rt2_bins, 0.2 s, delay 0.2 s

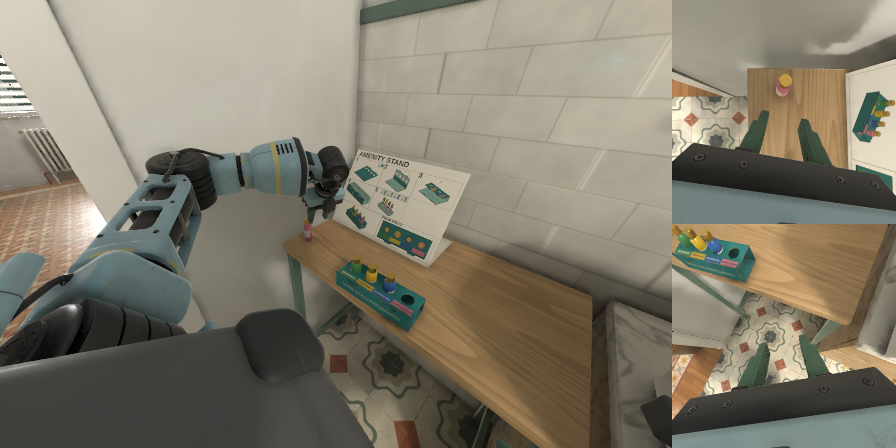R 388 7 130, 41 42 -81, 70 -71 -1, 42. L 480 607 128, 2 43 -90, 100 -6 -1, 42. Base. Head 55 32. Camera 170 73 481, 49 69 -53, 82 -58 0

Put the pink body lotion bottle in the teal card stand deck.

0 128 128 128 128 128 128 158 128 143 128 127 128 133 158 128 128 128 128 128
